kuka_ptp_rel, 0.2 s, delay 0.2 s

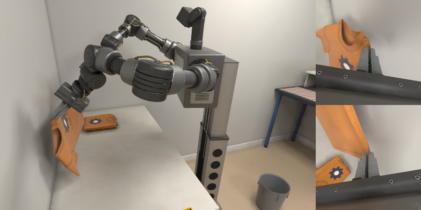R joints 122 5 -125 91 -50 -12 -99, 696 -64 399, 70 6 -71, 71 6 70, 4. L joints 106 53 -94 104 -70 -25 51, 660 376 400, 70 5 -71, 71 6 71, 3. Torso joints 829. Base. Camera 346 1066 730, -9 -92 -39, -100 8 2

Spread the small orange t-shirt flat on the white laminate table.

R: PTP_REL {A1 -0.04, A2 0.06, A3 -0.04, A4 -0.04, A5 0.08, A6 0.01, A7 -0.08}
R: GRIP(3.7)
L: PTP_REL {A1 -0.01, A2 -0.11, A3 -0.02, A4 -0.08, A5 -0.02, A6 -0.01, A7 0.02}
L: GRIP(0.0)
